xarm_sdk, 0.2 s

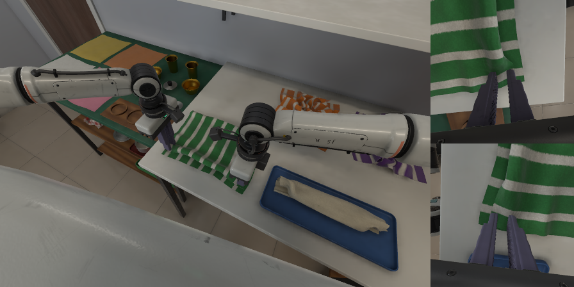R 385 15 819, 3 -1 -100, 99 -15 3, 16. L 432 284 818, 2 0 -100, -99 15 -2, 16. Base. Head 18 55. Camera 138 23 1334, 55 18 -82, 31 -95 0
right.set_servo_cartesian([385.4, 14.9, 818.6, 178.3, 0.3, 81.4])
right.set_gripper_position(105)
left.set_servo_cartesian([432.3, 284.0, 817.9, -178.6, 0.0, -98.7])
left.set_gripper_position(103)
base.move(0.0, 0.0, 0.0)
head.move(18.1, 54.9)

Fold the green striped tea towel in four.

right.set_servo_cartesian([385.3, 14.8, 809.6, 178.1, 0.2, 81.4])
left.set_servo_cartesian([431.3, 283.7, 808.9, -178.3, -0.2, -98.7])
base.move(0.1, 0.0, 0.0)
head.move(18.0, 54.9)
